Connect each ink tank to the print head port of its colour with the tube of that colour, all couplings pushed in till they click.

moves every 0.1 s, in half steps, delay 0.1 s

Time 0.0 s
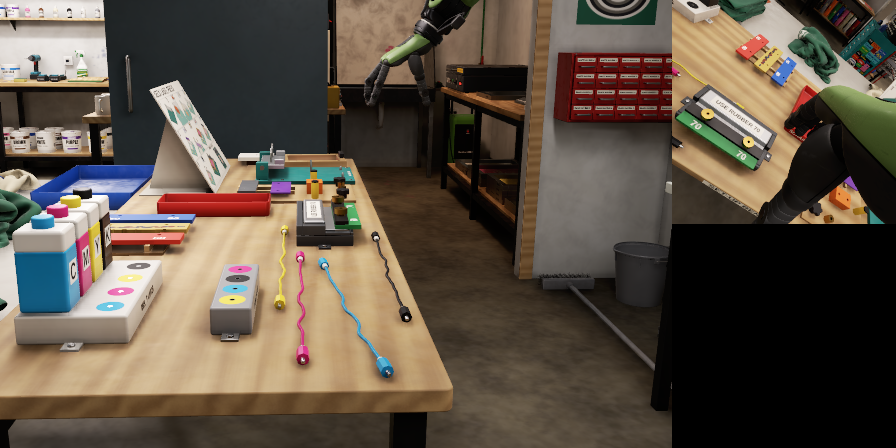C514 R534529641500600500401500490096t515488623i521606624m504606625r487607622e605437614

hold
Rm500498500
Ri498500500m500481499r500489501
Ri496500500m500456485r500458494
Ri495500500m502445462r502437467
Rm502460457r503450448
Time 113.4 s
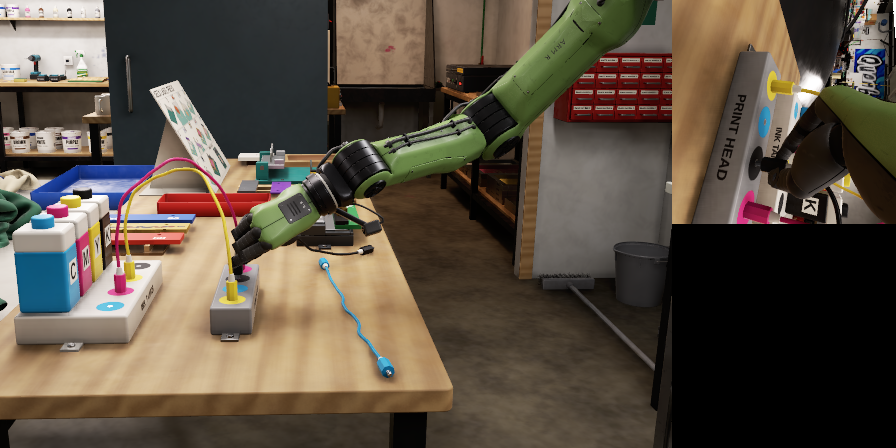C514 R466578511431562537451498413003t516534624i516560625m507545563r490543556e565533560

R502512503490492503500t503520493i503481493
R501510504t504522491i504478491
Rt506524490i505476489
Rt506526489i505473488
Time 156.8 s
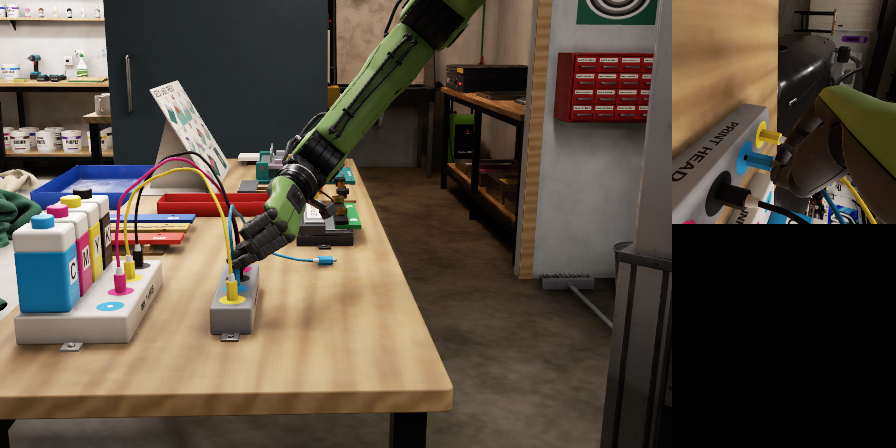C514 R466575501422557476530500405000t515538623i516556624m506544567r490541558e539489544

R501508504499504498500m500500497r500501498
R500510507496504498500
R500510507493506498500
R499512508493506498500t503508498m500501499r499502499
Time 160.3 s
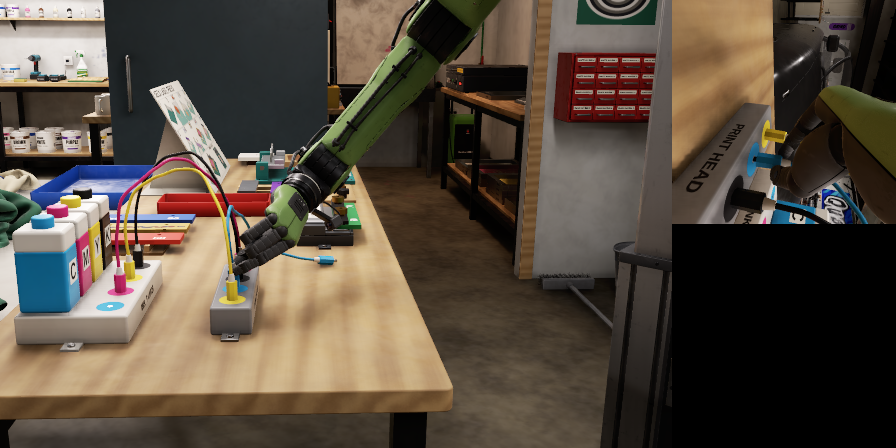C514 R466577503421557477525495403003t515536623i515564625m506543572r490540564e541494541

Rm500501502
R501492494503498500500i500499500
R502488489502498499500
R499488488500496500500
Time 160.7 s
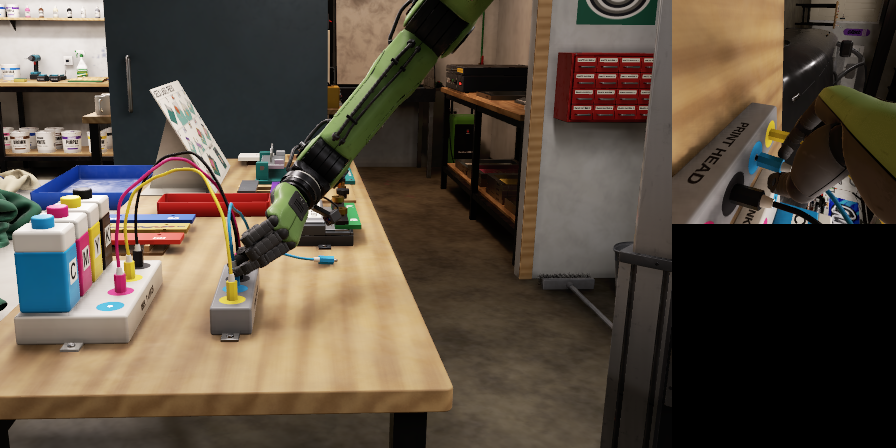C514 R466577502421557478527500404008t515530624i515564625m507544574r490540566e540491543

R497490490
R500492493500498500500
R502496496
hold
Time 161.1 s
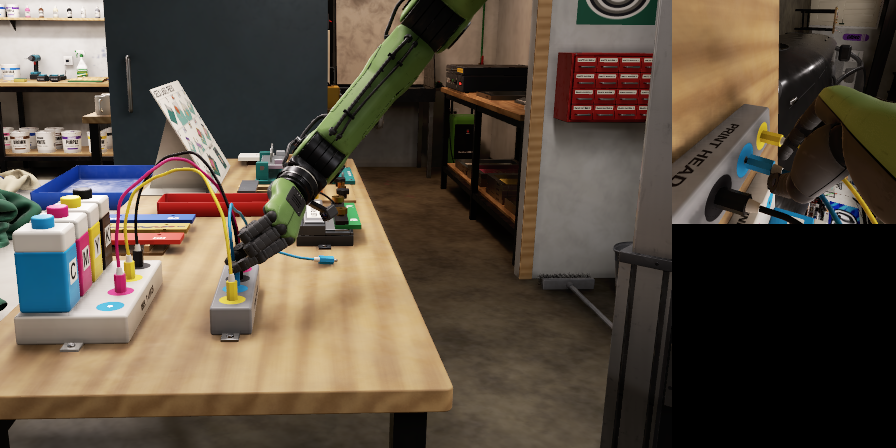C514 R466575500422558476529500404008t515530624i515563625m507544574r490540566e539489544

hold
hold
R501498504500498500500t500503500i500497500
R500496507t500505500i500495500
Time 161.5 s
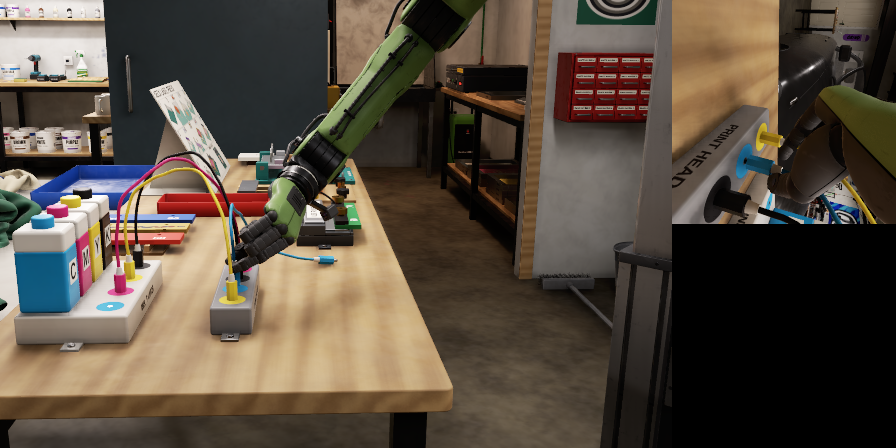C514 R466575500422558476529500404008t515530624i515563625m507544574r490540566e539489544

R500496507i500495500
Rt500501500i500498500
Rt501503499i501497499m500500499r500500499
Ri500497499m500500498r500500498
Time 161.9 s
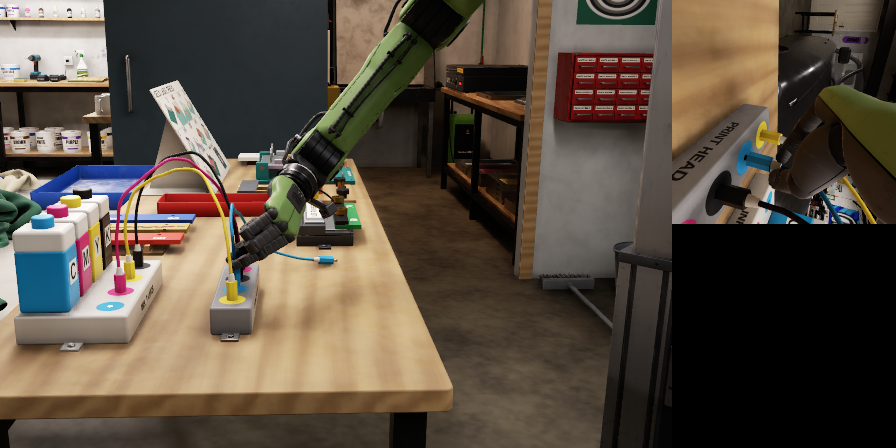C514 R466574501422558475530500405002t515534624i516558626m507544574r490540566e539488544

Rt500502500i500499500m499500500r501500500
Ri500499500
Rm500500499r500500499
Rt500502499i500498499m500500498
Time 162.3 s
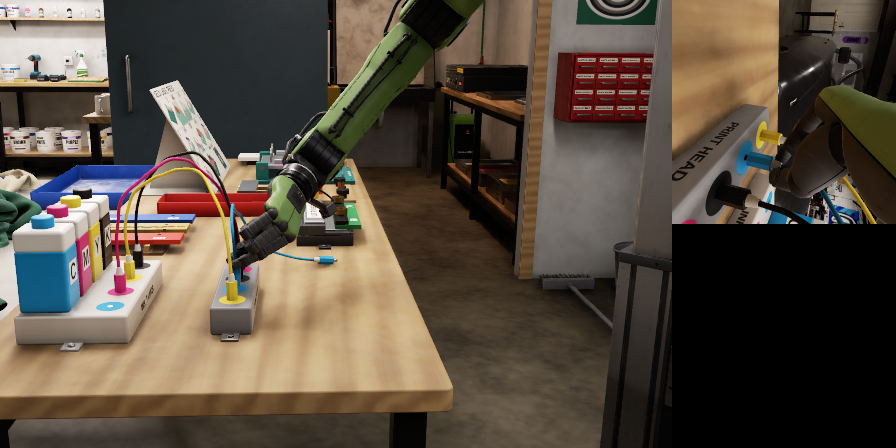C514 R466574501422558475530500405000t515536624i516557625m506544574r491540566e539488544

Rt500503499i500496499m500500497r499500498
R502504499t501504499m500500497r500501498
R502506499498504501500m500500497r500500497
R500506500t501504499i501497499m500500497r500500497
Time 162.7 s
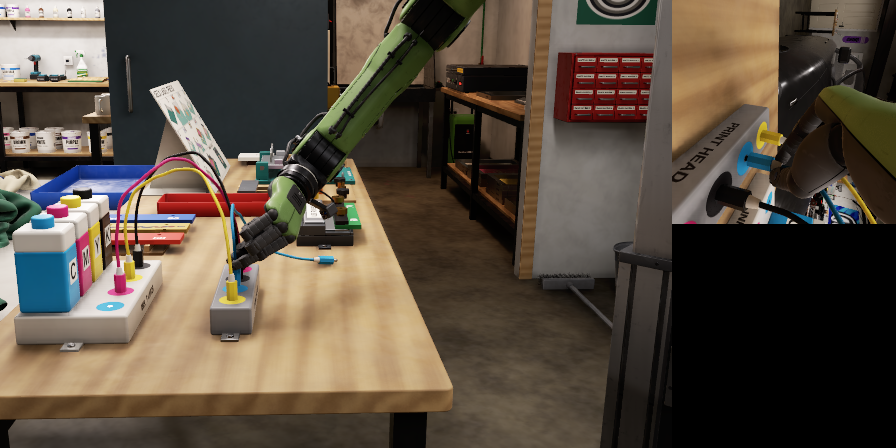C514 R466575501422557476530500405000t515536624i516556625m506544570r490541563e539489544

R501506502497504500500t501505498i501495498m500500497r500501497
R500508503496504498500t501507498i501494498m500500497r500501498
R499510506495506496500t502508498i501493498m500500497r500501498
R499512508495506496500i501492497m500500497r500501497
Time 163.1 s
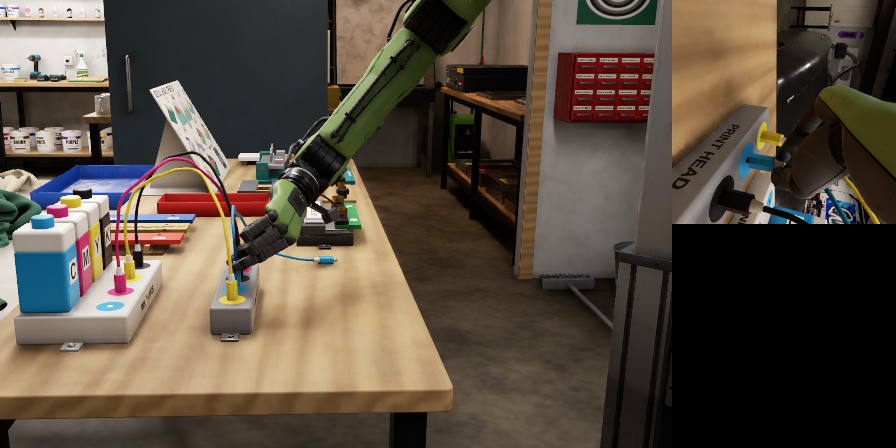C514 R466575501421557476528497404000t513537623i516556625m506544567r490542559e540491543

R499512508493506498500t503508498i502490497
R499512508496506498500i502489496m500501498r500501498
Rt504507498
R500510510t505506498
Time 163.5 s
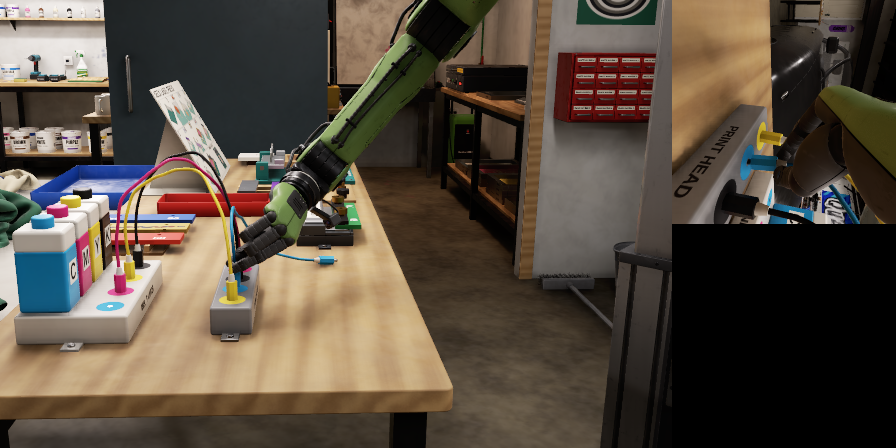C514 R466576500421556475525493404000t512539623i516557625m506545564r490543556e540493542

hold
Rt504508498i502488496
R500510513t505515495i504481493
R499512516500504497500t505518493i504477490
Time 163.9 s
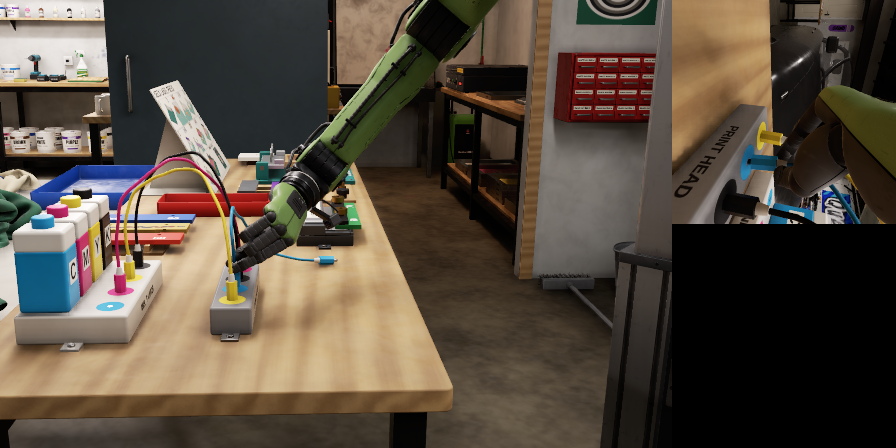C514 R466576500421556475525492404000t512540623i516557625m506545563r490543556e540493542

R499514518498506497500
R500518520t505517493i502475489
R499516518500504497500t505516493
Rm500500499
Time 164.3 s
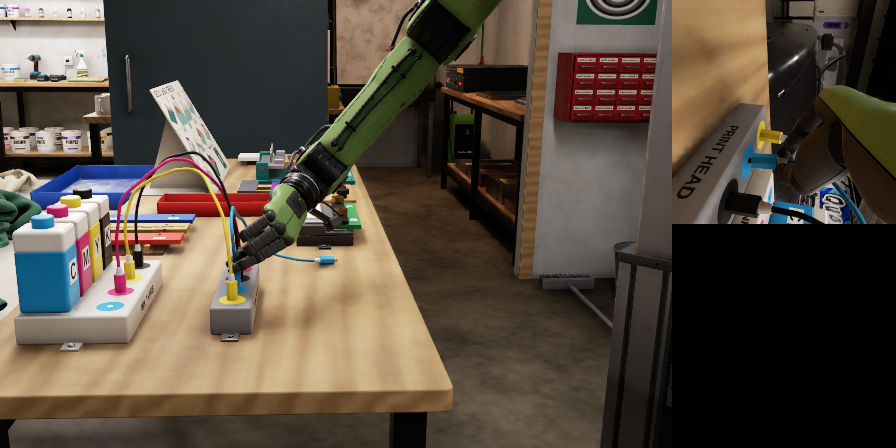C514 R465576501421556474524489403000t512542622i516559626m506545563r490543556e540494541

R501514514503504498500t506517493
hold
hold
R499514516503504498500
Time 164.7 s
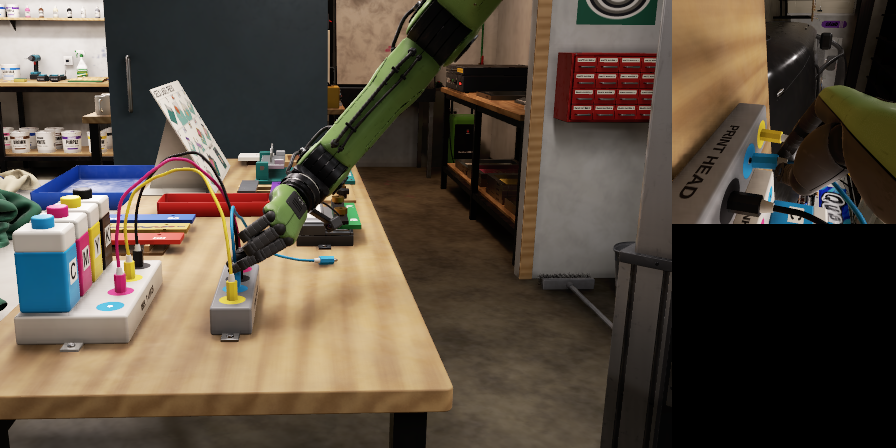C514 R465576501421556474524489403000t512542622i516559626m506545562r490543556e541495540

R499516518500506497500
R498520521498508497500
R498522521496508495500
R500522520499508496500
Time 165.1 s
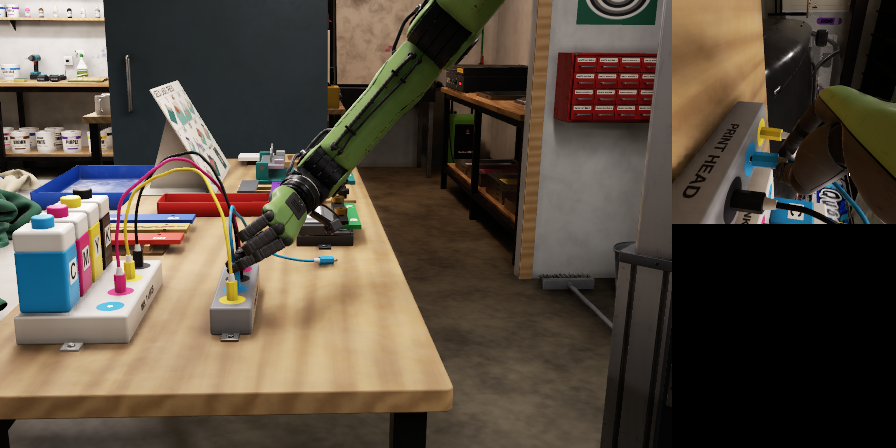C514 R465577502421556474521486403000t513543622i515559626m506545562r490543556e541496539

hold
R502516516503504498500
hold
R501516514
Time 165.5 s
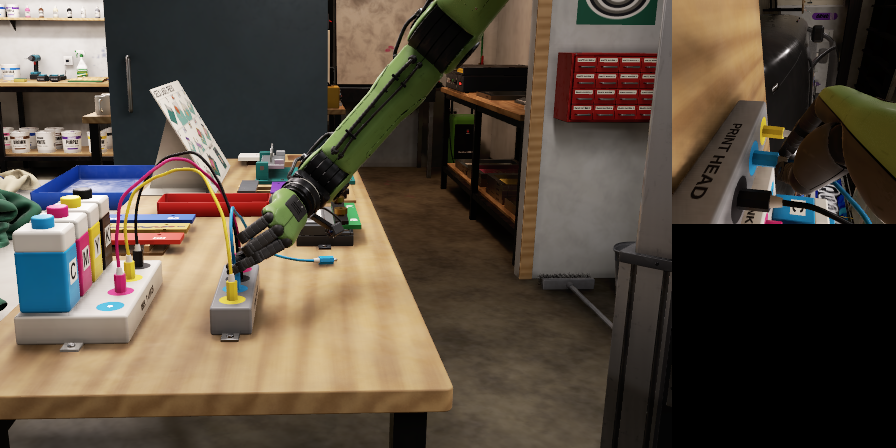C514 R465577502421555474520483403000t512544622i515560626m506545562r490543556e541497538

Ri505472488
R502506506514496499500t504511495i504477491m500499502r500500501
R506494495527488502500t504497500i502491496m500498504r500498505
R526478498525474504500t503485502i500505499m500497508r500500507
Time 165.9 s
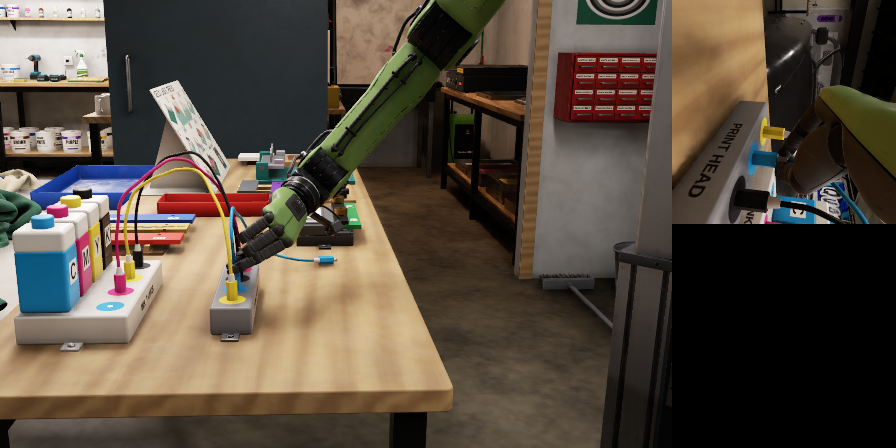C514 R465577502421556475522489403000t513542622i515559626m506545564r490543557e541496539

R552462509511464502500t501484502i499510500m500499506r500498508
R560462517511470484500t500486501i499513500m500500504r500499505
R550476517520490463500t500493500i499506500m500500502
R531494512528512454500t500498500m500500502
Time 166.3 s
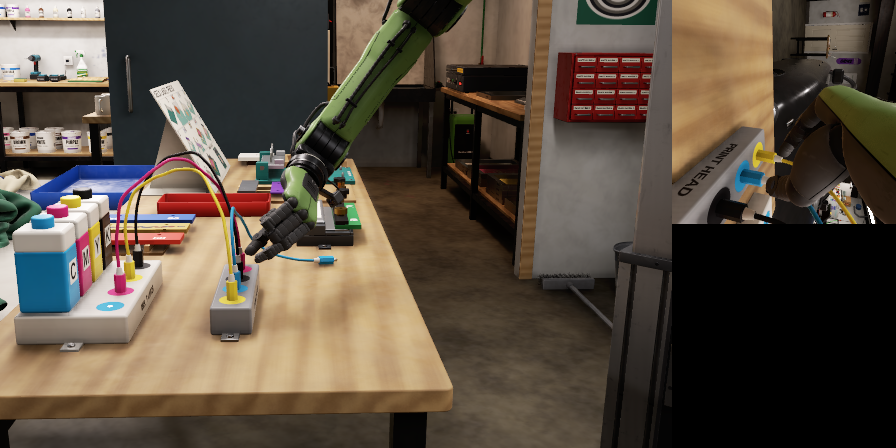C514 R475571504431565467541498409016t515525624i515569625m506543571r490541565e538483548

R513508508531528454500m500500502
R506514508530542463500m500500502
R506514511528550471500m500501502
R507510512527556480500
